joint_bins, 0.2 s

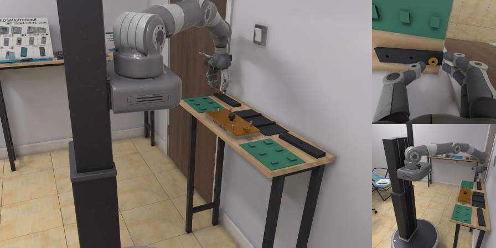R joints -46 79 7 34 -29 72 -68, 594 585 913, 9 5 -99, -16 99 4, 40, tips 0 -33 176, 30 30 178, 0 30 178, -30 124 158. Torso joints 885. Base. Camera -132 -935 1427, 31 86 -40, 95 -32 3

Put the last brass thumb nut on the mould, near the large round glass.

128 133 128 126 129 125 129 53 128 134 126 128 123 126 128 125 127 128 126 129 128 128 128 128
